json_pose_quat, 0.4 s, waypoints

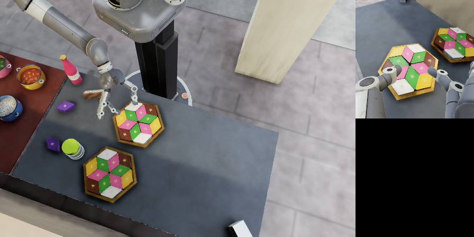R 328 179 936, 25 70 -67, 94 -34 0, 62, tips 0 -44 176, 30 124 157, 0 41 178, -30 125 157. Camera 628 681 2034, -33 -23 -92, -60 80 2
{"arm": {"position": [0.328, 0.179, 0.936], "rotation": [0.233, -0.750, -0.523, -0.331], "gripper": 0.062, "thumb": [0.000, -0.044, 0.176], "index": [0.030, 0.124, 0.157], "middle": [0.000, 0.041, 0.178], "ring": [-0.030, 0.125, 0.157]}}

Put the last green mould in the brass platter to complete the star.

{"arm": {"position": [0.368, 0.131, 0.971], "rotation": [0.239, -0.745, -0.520, -0.341], "gripper": 0.063, "thumb": [0.000, -0.045, 0.176], "index": [0.030, 0.124, 0.158], "ring": [-0.030, 0.124, 0.157]}}
